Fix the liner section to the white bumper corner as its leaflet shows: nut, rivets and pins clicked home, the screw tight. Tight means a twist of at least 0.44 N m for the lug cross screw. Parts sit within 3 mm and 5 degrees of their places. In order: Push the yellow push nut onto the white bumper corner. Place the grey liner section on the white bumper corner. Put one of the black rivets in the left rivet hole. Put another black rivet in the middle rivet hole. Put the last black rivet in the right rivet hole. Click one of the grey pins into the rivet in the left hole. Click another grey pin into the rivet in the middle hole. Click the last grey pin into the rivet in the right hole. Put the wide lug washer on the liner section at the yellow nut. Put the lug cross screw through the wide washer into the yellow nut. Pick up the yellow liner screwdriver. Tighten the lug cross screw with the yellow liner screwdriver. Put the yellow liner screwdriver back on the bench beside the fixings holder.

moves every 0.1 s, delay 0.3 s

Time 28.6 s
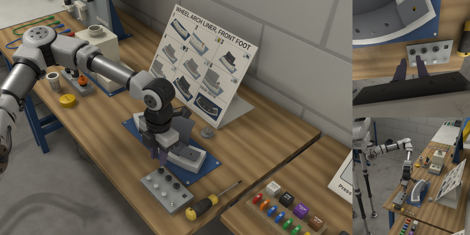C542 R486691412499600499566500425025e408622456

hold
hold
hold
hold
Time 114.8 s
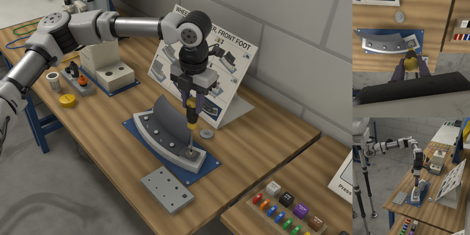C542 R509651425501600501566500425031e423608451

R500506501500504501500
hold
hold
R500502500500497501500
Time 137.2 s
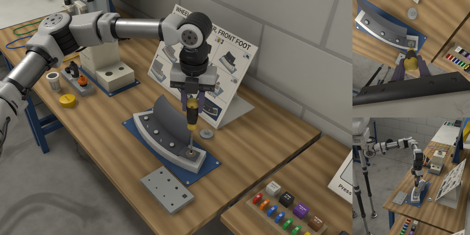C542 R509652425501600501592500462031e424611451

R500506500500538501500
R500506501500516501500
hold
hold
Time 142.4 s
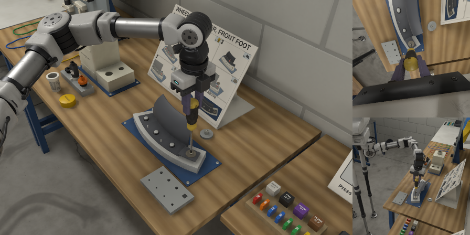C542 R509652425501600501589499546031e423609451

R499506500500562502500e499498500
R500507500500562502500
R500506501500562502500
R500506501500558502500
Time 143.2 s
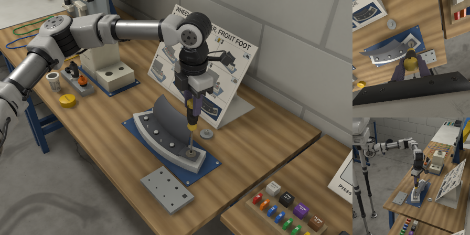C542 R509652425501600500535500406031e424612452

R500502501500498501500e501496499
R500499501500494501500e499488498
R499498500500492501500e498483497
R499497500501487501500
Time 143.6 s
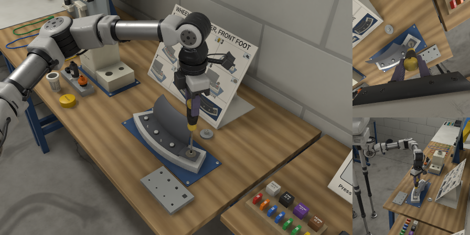C542 R509652425501600500531500405031e424611452

R499497500500469501500
R500499500500452501500
R500500500500444500500
R500500500500442499500
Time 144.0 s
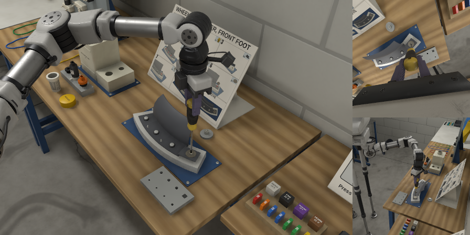C542 R509652425500600501548500412031e423606451

R500500500500442499500
R500500500500442500500e499495499
R500500500500442500500
R500500500500442500500
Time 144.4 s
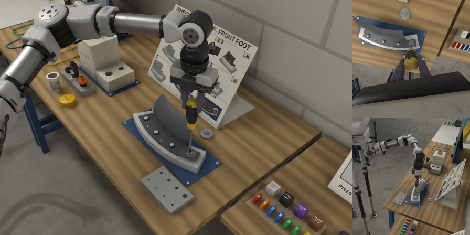C542 R509652425500600500597500475031e422601450

R500500500501442499500
R500500500501442499500
R499500500500442499500e498493498
R500499500500441499500e500502501
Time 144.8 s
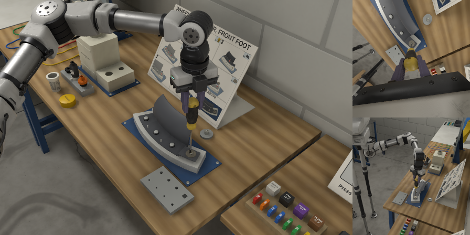C542 R509652425499600500582501557031e422598448

R500499500500441500500e501504501
R500500500500442500500
R500500500500442500500e500503501
R500499500500442499500
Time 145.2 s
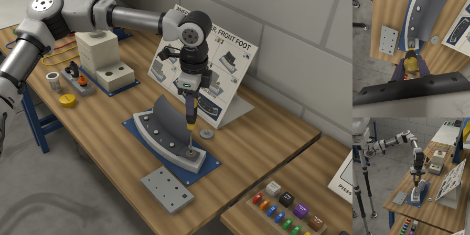C542 R509651425500600500511500599031e421597448

R501500500500442499500e500500500
R500500500501442500500e501501500
R500500500500442500500
R500500500500442500500e500503501
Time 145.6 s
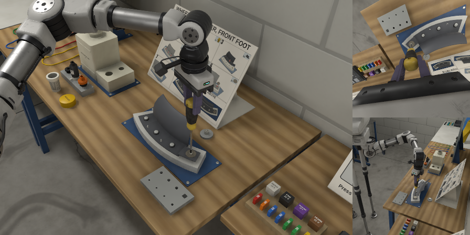C542 R509652425500600499432501573031e421596448

R500500500500441500500e500503501
R500501500500445500500
R500503500500466500500
R500505500
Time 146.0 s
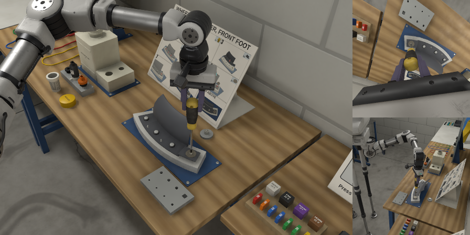C542 R509652425500600500400500497031e421597448

R500506500501502501500
R500506500500510501500
R499507501500528501500
R499507501500547501500
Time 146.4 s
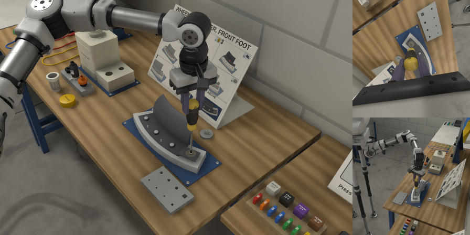C542 R509652425501600500409500457031e421595448

R500507501500556501500
R500507501500559501500
R500507501500559501500
R500507500500559501500
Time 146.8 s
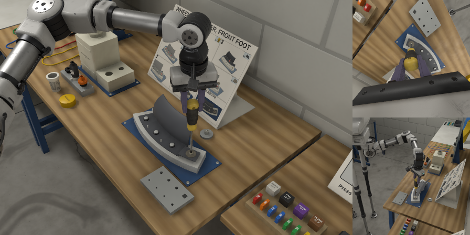C542 R509652425501600500400501503031e421599449

R500507500499559501500
R500507501499559501500
R500507500499559501500
R500507500499559501500
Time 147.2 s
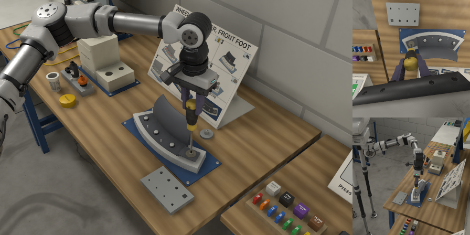C542 R509652425500600500434500576031e422603450

R500507500499559501500
R500507500499559501500
R500507500499559501500
R500507500499559502500
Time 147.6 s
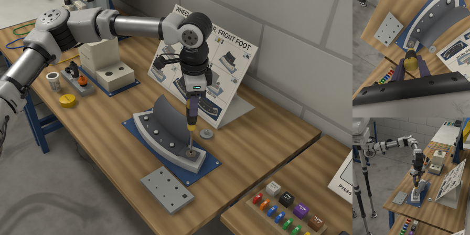C542 R509653425500600500511500599031e423607451

R500507500499560502500
R499507500499560502500e498497500
R499507500499559501500e498496500
R499507500500559502500
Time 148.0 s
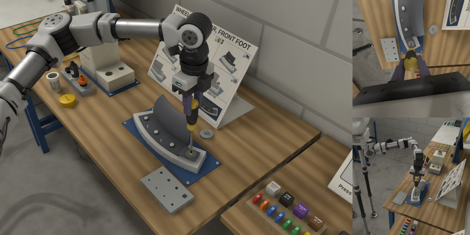C542 R509653425500600501581499559031e424611451

R500507500500559502500
R500507501500557502500
R499507501500547502500e499498500
R499507500500534502500e498492499
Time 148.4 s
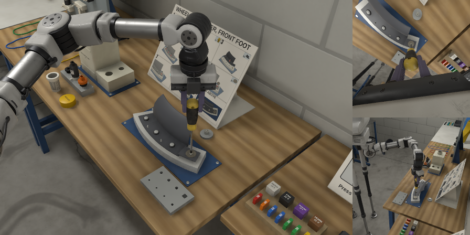C542 R509653425501600501598499479031e424610451

R499507500500524501500e498497500
R499507501500517502500
R500507501500510502500
hold
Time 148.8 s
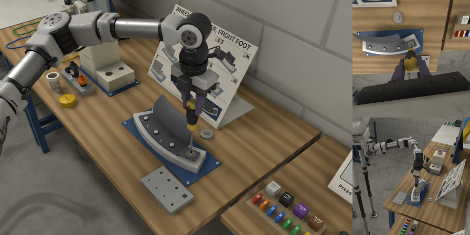C542 R509653425501600501570500429031e423608451

hold
hold
R499507501500507501500
R499506501500511501500
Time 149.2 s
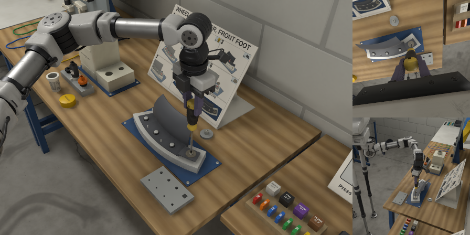C542 R509653425501600501563500422031e423609451

R499506501500509501500
hold
hold
R500504500500497502500
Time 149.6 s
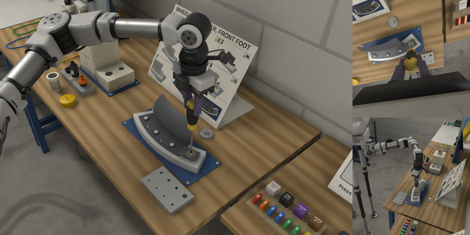C542 R509653425501600500557500418031e423609451

R500501500500490502500
R499498500500492501500
R499493500
R500485499
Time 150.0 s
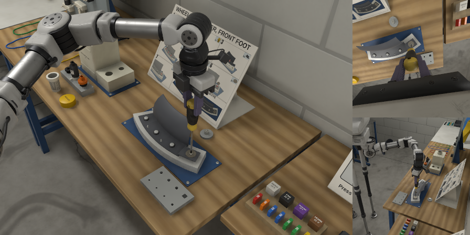C542 R509653425500600500564500423031e423608451

R502480495502501499500
R507486481505501494500
R513494466508501490500
R517500458510501487500
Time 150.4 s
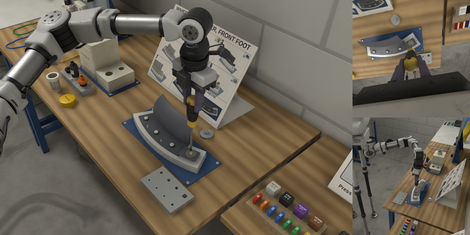C542 R509647424501600501565501424031e424605450

R518504457512501485500
R517512460514502483500
R516521464515502482500
R514530468514502482500
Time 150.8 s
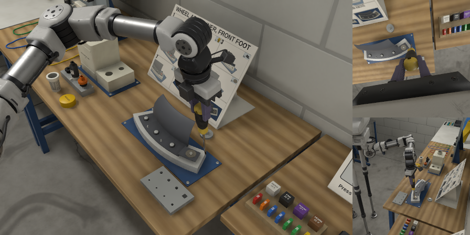C542 R516647408519597516564500424031e428601447

R513534472512502484500
R510536476510501487500e527511488
R508535481508501490500
R504529489505500495500
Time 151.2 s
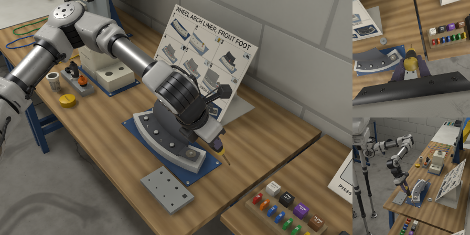C542 R522658394543584534562500422031e437599442

R501521496502500498500
R500511500
R500504501
hold
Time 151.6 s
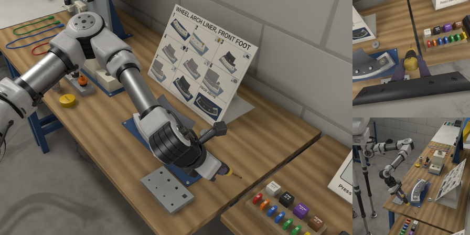C542 R524671388550576540562500422031e445604438

R500500500
R499501499500500500508
R494507496
R489514492
R487520489
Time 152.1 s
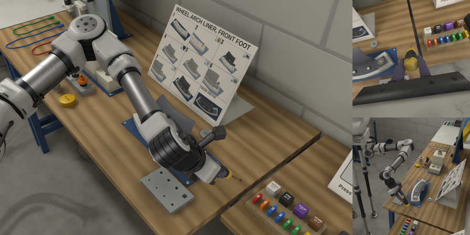C542 R524672388551576540562500422031e445605439

R486523488500500500508
R487524489
R488524491499500501500
R489525491
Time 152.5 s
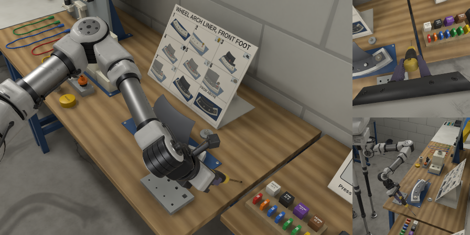C542 R520678385551576540562500422032e448609438

R490526493
R492526494
R494523495
R496519497e504516498
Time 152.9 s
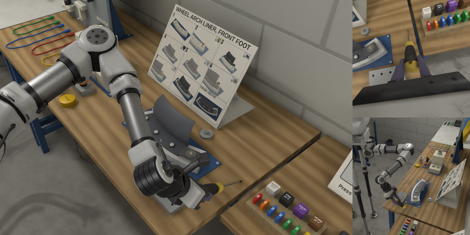C542 R515689381551577540562500422032e451614436

R497515498
R498513499
R498512498
R499508499
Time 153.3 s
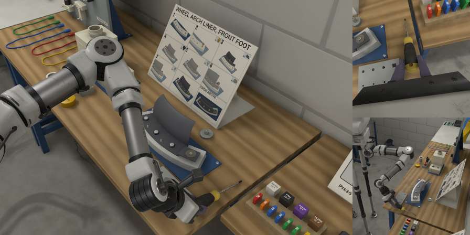C542 R512698379551577540562500422032e453621435

hold
hold
R500500500500500500514
R500500500500500500512
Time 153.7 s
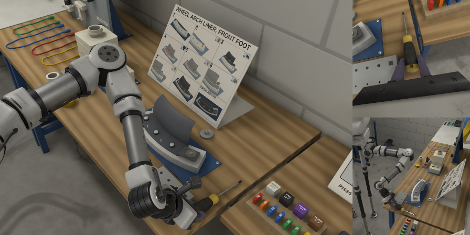C542 R512702379550577540562500422032e454622435

hold
hold
hold
hold
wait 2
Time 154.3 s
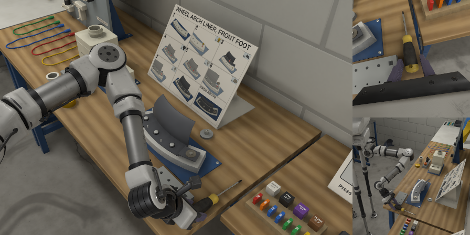C542 R512702379551577540562500422044e454622435

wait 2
R500499500
R498491498
R495482496
R494471495
R494463495
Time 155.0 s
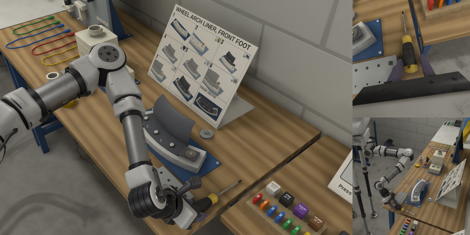C542 R512701379550577540562500422044e453622435

R496459497
R497461498
R499469499e495486500
R499479499
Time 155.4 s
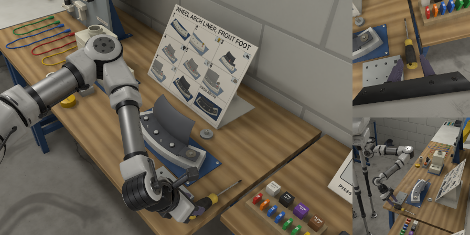C542 R509688377551577539562499421044e451613436

R500489500
hold
hold
hold
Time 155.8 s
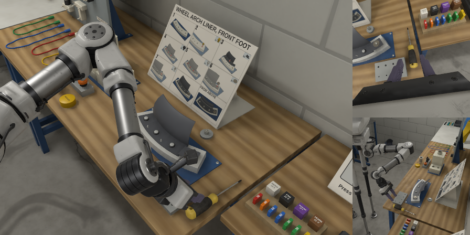C542 R508676376550577539562500421044e449608436

hold
hold
hold
hold
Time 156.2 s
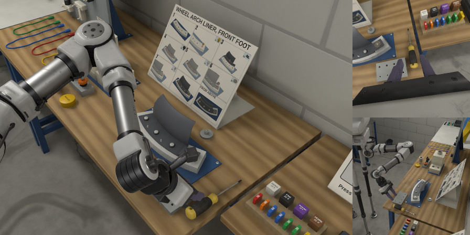C542 R509676376551577539562500421044e449608436

hold
hold
hold
hold
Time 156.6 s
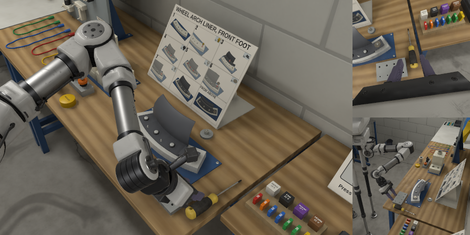C542 R509676376551577540562500422044e449608436

hold
hold
hold
hold
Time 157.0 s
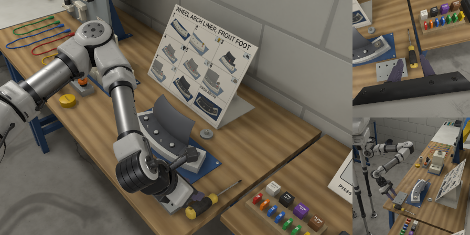C542 R509676376551577540562500422044e449608436

done
